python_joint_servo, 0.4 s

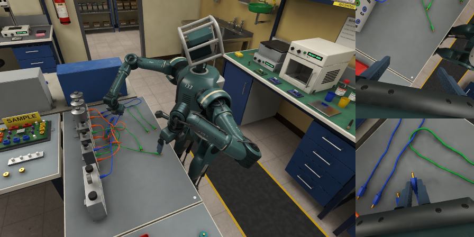R joints 99 36 -128 85 95 -88 169, 451 -321 43, -28 -42 -86, -83 55 0, 13. L joints 81 83 -50 122 114 -103 -24, 332 316 292, 9 -24 -97, -93 -36 1, 110. Torso joints 455. Base. Camera 576 900 940, -34 -71 -62, -91 41 3
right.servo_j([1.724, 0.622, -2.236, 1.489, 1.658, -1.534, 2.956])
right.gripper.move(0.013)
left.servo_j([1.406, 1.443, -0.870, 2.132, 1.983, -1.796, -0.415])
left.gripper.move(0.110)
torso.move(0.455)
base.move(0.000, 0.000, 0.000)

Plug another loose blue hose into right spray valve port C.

right.servo_j([1.902, 0.697, -2.192, 1.914, 1.556, -1.627, 2.883])
right.gripper.move(0.000)
left.servo_j([1.406, 1.442, -0.869, 2.131, 1.982, -1.797, -0.414])
